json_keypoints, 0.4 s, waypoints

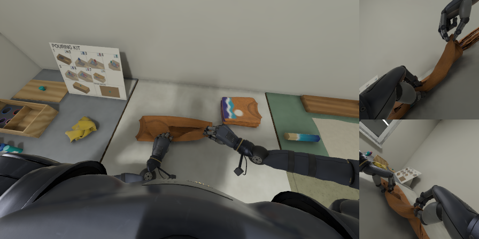R 364 -92 90, 34 58 -74, 38 64 67, 0, tips 16 41 123, 24 56 125, 7 55 124, -10 43 56, -22 42 51. L 345 91 22, 73 -15 -67, -66 14 -74, 1, tips 15 -36 125, 22 -52 126, 3 -51 127, -13 -47 122, -28 -49 109. Base. Head 8 60. Camera 116 9 638, 49 7 -87, 14 -99 0
{"right": {"points": [322.7, -161.1, 179.4, 360.2, -98.4, 83.7, 367.8, -85.6, 97.2], "thumb": [16.5, 40.7, 122.7], "index": [23.7, 56.4, 125.0], "middle": [6.8, 55.0, 124.5], "ring": [-10.1, 42.6, 55.6], "little": [-21.8, 41.7, 51.1]}, "left": {"points": [257.9, 109.1, 102.3, 338.3, 92.6, 14.1, 351.9, 89.8, 29.4], "thumb": [14.9, -36.1, 125.4], "index": [21.6, -52.1, 126.2], "middle": [3.3, -51.4, 126.6], "ring": [-12.6, -46.7, 122.0], "little": [-28.0, -49.1, 109.4]}, "base": [0.0, 0.0, 0.000], "head": [0.141, 1.049]}

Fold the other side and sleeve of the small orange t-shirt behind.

{"right": {"points": [322.0, -163.1, 178.3, 359.5, -100.3, 82.6, 367.1, -87.6, 96.0], "thumb": [17.1, 52.2, 118.5], "index": [21.9, 49.5, 122.5], "middle": [6.0, 49.4, 121.8], "ring": [-10.6, 42.5, 55.7], "little": [-21.5, 41.6, 51.2]}, "left": {"points": [256.9, 109.2, 103.5, 337.5, 92.7, 15.6, 350.6, 90.0, 30.4], "thumb": [17.0, -59.5, 117.4], "index": [19.6, -39.1, 121.2], "middle": [4.7, -44.8, 122.6], "ring": [-12.6, -46.5, 122.0], "little": [-27.9, -49.7, 109.4]}, "head": [0.143, 1.047]}
